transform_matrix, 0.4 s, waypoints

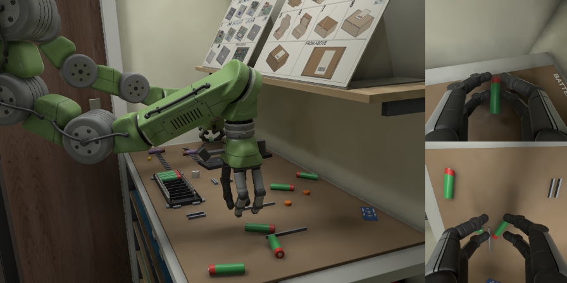R 464 -345 944, 0 0 -100, 0 100 0, 25, tips 18 -20 146, 18 20 147, -18 20 146, -18 -21 147. L 659 459 896, 15 71 -69, 98 -21 -1, 13, tips 18 14 146, 18 -15 146, -18 -17 146, -18 15 147. Base. Camera 184 -1042 1279, 29 92 -25, 95 -32 -5
right matrix: -1.000 -0.004 0.002 0.464 -0.004 1.000 0.000 -0.345 -0.002 0.000 -1.000 0.944; gripper: 0.025; thumb: 0.018 -0.020 0.146; index: 0.018 0.020 0.147; middle: -0.018 0.020 0.146; ring: -0.018 -0.021 0.147
left matrix: 0.147 0.978 0.146 0.659 0.678 -0.207 0.705 0.459 0.720 -0.005 -0.694 0.896; gripper: 0.013; thumb: 0.018 0.014 0.146; index: 0.018 -0.015 0.146; middle: -0.018 -0.017 0.146; ring: -0.018 0.015 0.147
base: 0.000 0.000 0.000

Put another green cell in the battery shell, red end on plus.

right matrix: -1.000 -0.004 0.002 0.464 -0.004 1.000 0.001 -0.346 -0.002 0.001 -1.000 0.944; gripper: 0.024; thumb: 0.018 -0.019 0.146; index: 0.018 0.021 0.146
left matrix: 0.135 0.980 0.146 0.659 0.678 -0.199 0.708 0.459 0.723 0.003 -0.691 0.895; gripper: 0.001; thumb: 0.018 0.007 0.146; index: 0.018 -0.009 0.146; middle: -0.018 -0.018 0.146; ring: -0.018 0.016 0.147
